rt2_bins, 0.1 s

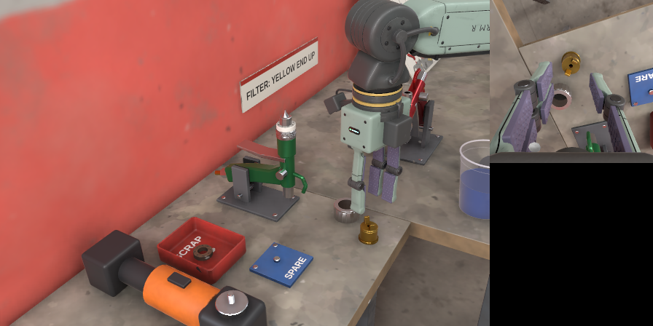R 641 83 86, 0 0 -100, -1 100 0, 42. Camera 263 567 498, 71 -49 -50, -61 -79 -8

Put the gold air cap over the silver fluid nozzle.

0 128 128 123 128 128 130 166
